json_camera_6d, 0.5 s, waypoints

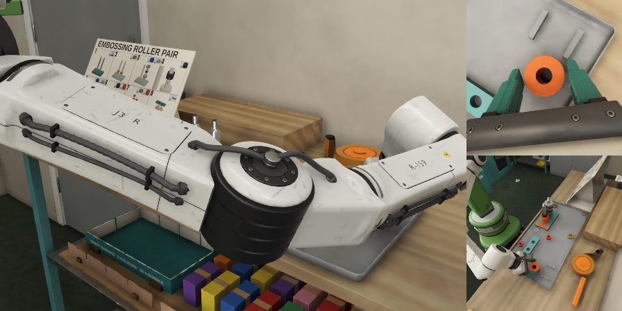R 266 92 824, 0 58 82, 100 -1 1, 63. Camera 432, 0 -93 -37
{"arm": {"position": [0.266, 0.092, 0.824], "rotation": [-0.011, -0.816, 0.578, 1.000, -0.007, 0.009], "gripper": 0.063}}

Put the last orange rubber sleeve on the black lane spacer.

{"arm": {"position": [0.266, 0.092, 0.824], "rotation": [-0.011, -0.816, 0.578, 1.000, -0.007, 0.009], "gripper": 0.041}}
